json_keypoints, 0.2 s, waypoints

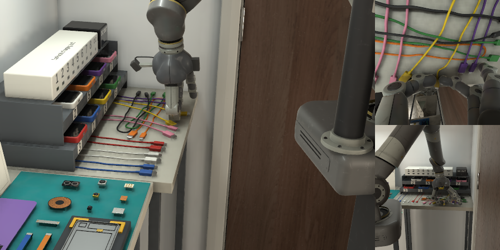R 427 381 857, 13 -13 -98, 95 -27 16, 5, tips 0 -15 158, 30 102 173, 0 13 160, -30 102 173. Base. Camera -944 607 1415, 90 -17 -39, -17 -99 4
{"arm": {"points": [411.3, 396.5, 975.3, 415.6, 384.1, 855.4, 439.1, 377.5, 859.4], "thumb": [0.0, -15.0, 157.7], "index": [30.3, 101.9, 172.6], "middle": [0.0, 13.0, 159.7], "ring": [-30.3, 102.0, 172.7]}, "base": [0.0, 0.0, 0.000]}

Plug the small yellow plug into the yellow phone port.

{"arm": {"points": [422.3, 403.1, 972.1, 417.5, 384.0, 853.3, 436.7, 378.6, 855.1], "thumb": [0.0, -3.0, 150.7], "index": [30.3, 99.1, 174.1], "middle": [0.0, -6.5, 147.3], "ring": [-30.3, 99.8, 174.0]}}
